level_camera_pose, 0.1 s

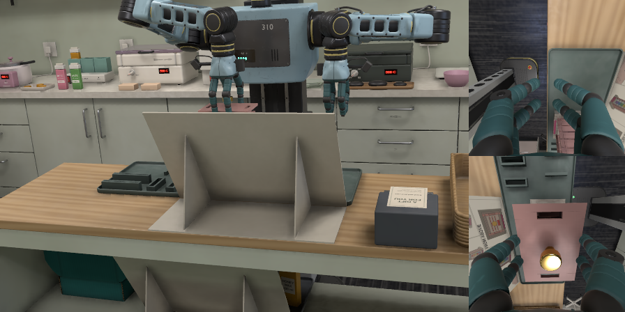R -42 349 1554, 1 100 0, 32 0 95, 85, tips 19 -46 131, 19 55 132, -19 55 130, -19 -46 131. L 245 380 1562, 0 100 0, -31 0 -95, 19, tips 19 18 131, 19 -18 131, -19 -17 131, -19 17 131. Base. Camera 555, -2 30 95, 100 7 0
R489587639501600500532500595085t500500500i500500500m500500500r500500500 L561595640500600500469500405019t500500500i500500500m500500500r500500500 B500500500

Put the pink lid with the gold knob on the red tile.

R489589638502600500532499595070t500533495i500443490m500440489r500553484 L561595640500600500469500405020
